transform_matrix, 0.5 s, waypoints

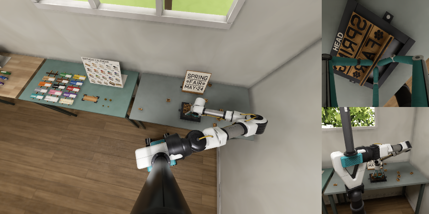R 294 -411 15, -1 1 -100, -91 41 1, 13, tips 0 -14 167, 10 7 166, -10 7 166. Base. Camera 30 -25 1122, 35 -8 -93, -24 -97 -1
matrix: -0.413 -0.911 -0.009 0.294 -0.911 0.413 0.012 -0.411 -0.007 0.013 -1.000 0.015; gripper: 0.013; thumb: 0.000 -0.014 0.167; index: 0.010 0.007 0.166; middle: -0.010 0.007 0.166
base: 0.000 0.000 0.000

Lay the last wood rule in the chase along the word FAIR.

matrix: -0.412 -0.911 0.012 0.279 -0.910 0.412 0.055 -0.401 -0.055 0.012 -0.998 0.020; gripper: 0.000; thumb: 0.000 -0.010 0.165; index: 0.009 0.004 0.165; middle: -0.008 0.004 0.165
